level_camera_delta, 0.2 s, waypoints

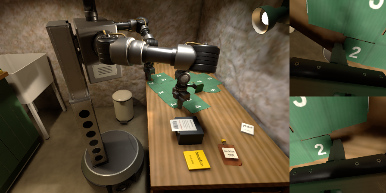R 203 586 737, 2 100 -5, 43 -5 -90, 0. L 22 586 1112, -2 100 5, 43 6 -90, 0. Base. Camera 598, -1 56 83, 100 2 0

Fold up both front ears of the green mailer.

R496500508501501500500 L503499493500500500500 B500500500
